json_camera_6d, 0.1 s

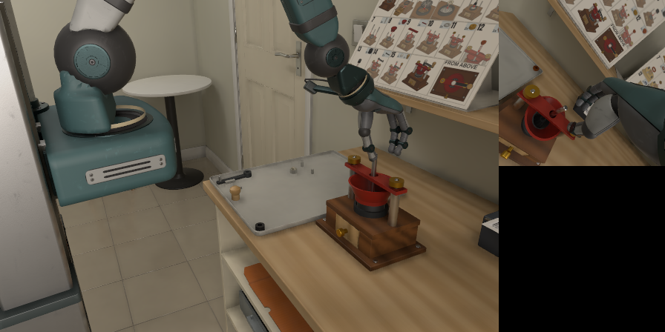R 265 -30 810, 17 94 31, 92 -27 30, 36, tips 16 21 124, 24 72 125, 7 72 125. Base. Camera 525, -4 -92 -40
{"arm": {"position": [0.265, -0.030, 0.810], "rotation": [-0.360, -0.233, 0.904, 0.917, -0.266, 0.297], "gripper": 0.036, "thumb": [0.016, 0.021, 0.124], "index": [0.024, 0.072, 0.125], "middle": [0.007, 0.072, 0.125]}, "base": [0.000, 0.000, 0.000]}

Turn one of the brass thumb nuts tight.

{"arm": {"position": [0.276, -0.015, 0.791], "rotation": [-0.438, -0.093, 0.894, 0.874, -0.276, 0.399], "gripper": 0.036, "thumb": [0.016, 0.021, 0.124], "index": [0.024, 0.072, 0.125], "middle": [0.006, 0.073, 0.125]}, "base": [0.000, 0.000, -0.001]}
